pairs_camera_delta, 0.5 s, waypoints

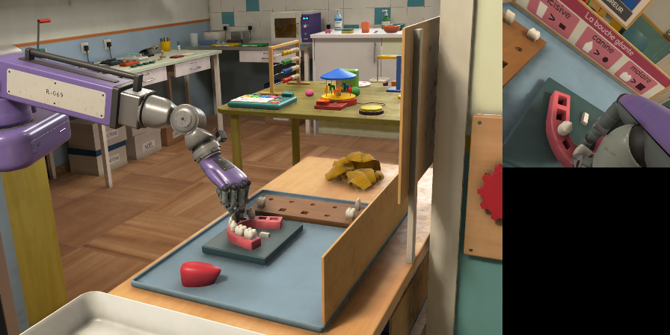R -34 101 1285, 4 95 30, 77 16 -62, 0, tips 15 40 122, 16 61 122, 7 33 71, -8 28 64, -17 31 56. Base. Camera 539, -5 -95 -30

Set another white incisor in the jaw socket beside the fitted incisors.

position x=+0 y=+2 z=+1 thumb thumb_x=+1 thumb_y=-2 thumb_z=+0 index index_x=+0 index_y=+1 index_z=+0 middle middle_x=+0 middle_y=+0 middle_z=+0 ring ring_x=+0 ring_y=+0 ring_z=+0 little little_x=+0 little_y=+0 little_z=+0 | base forward=+0 left=+0 turn_left=+0.0
